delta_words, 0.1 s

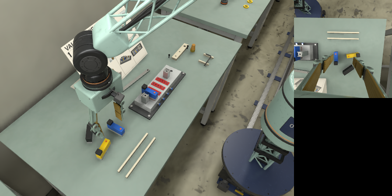R -139 716 454, 2 100 1, -65 2 -76, 88. Camera 1733, 0 78 63, 100 0 0

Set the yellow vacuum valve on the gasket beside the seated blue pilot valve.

R left 25 down 15 near 34 tipnear 1 ccw 15 tipleft 1
